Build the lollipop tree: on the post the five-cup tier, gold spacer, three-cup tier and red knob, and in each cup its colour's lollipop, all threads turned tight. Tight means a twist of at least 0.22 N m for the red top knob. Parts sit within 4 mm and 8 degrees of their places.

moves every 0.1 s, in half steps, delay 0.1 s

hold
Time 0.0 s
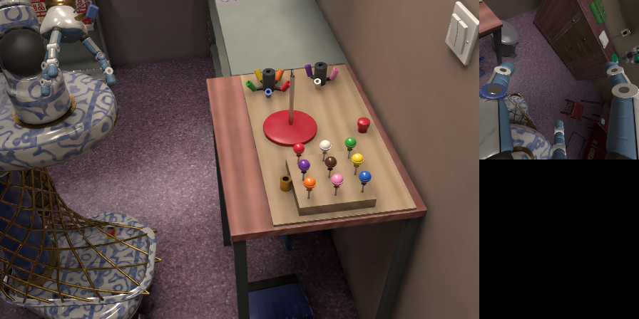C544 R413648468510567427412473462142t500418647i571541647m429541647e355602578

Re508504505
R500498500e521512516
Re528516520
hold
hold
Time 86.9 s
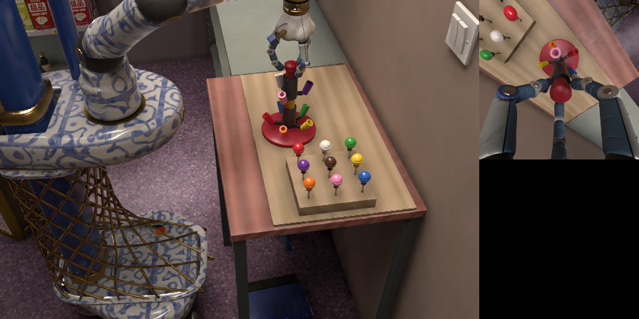C544 R531678519499600500454499589042t500471646i526515646m475515647e465608473

R500500500502394500500
R500500500502396500500e514534481
R500500500500396500500
R500500500500394500500m500499500
R498500500502406500500t500504500i496498500m504497500e511530489
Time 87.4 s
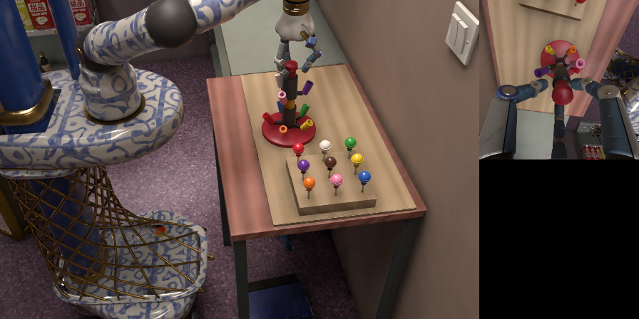C544 R531678519499600500401499511042t500471646i526515646m475515647e469618468

R500500500502422500500
R500500500500448500500t500504500m504498500
R500500502500472500500t500504500i496498500m502499500
R500500500500488500500t500504500i496498500m500500499
Rt500504501i501500500m500501500
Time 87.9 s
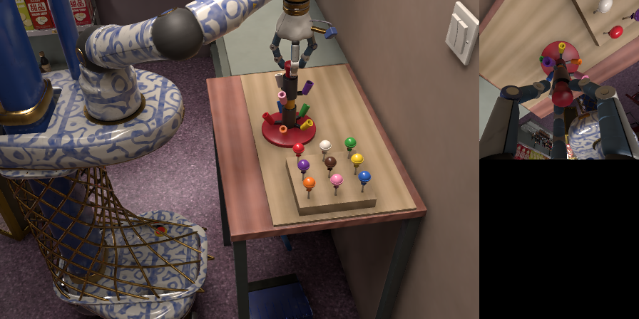C544 R531678520499600500412499452034t500476646i522513647m478512647e471623466

Rt500504501i501500500
Rt500504500
Rt500506500
R500498500500506500500t500506500
R500500500500540500500t500502499i496498499m504498499e498494502
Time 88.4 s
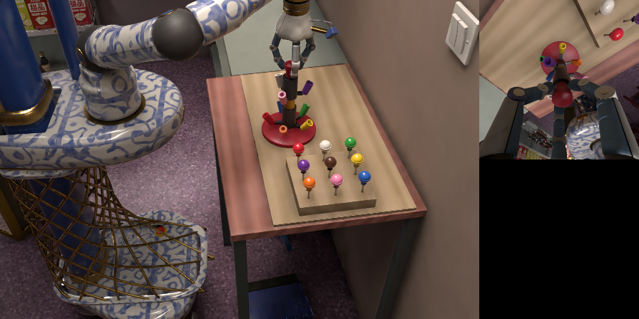C544 R531678519499600500413499451030t500483647i523513647m477513647e471623466

R498500500500578500500t500508495i488493495m513493495
R498500498498600500500t500514492i480489490m519488490e489472509
R498500500498606500500t500519489i473487485m523486486
R498498502498604500500t500521488i472487484m524486485
R498496502500606500500t500521488i471487483m524486485e487466517
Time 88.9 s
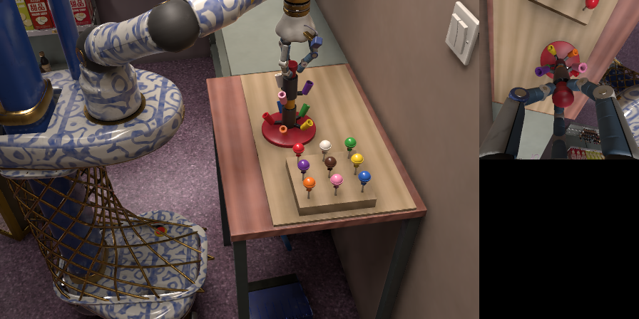C544 R531678519499600499401499517022t500486646i521510646m482510645e469618468

R498494504500606500500
R498494504498604500500t500519489m521486486e488468521
R499494506498604500500t500518489
R501494506500606500500
R500496504500606500500e488466527
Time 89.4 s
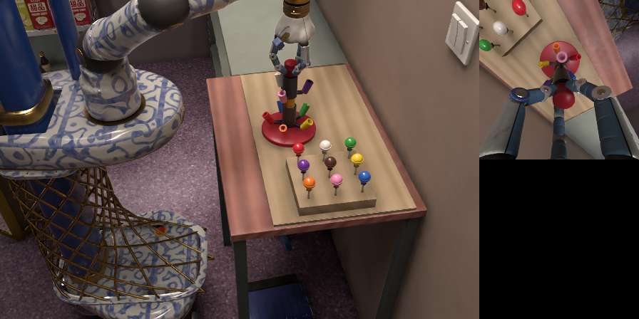C544 R531679519499600499458500591018t500488644i519509645m484509644e465609473

R500496504498606500500
R503496506498604500500e490470529
R503494508500604498500
R504496506500606498500
R504496504500604500500e491474533
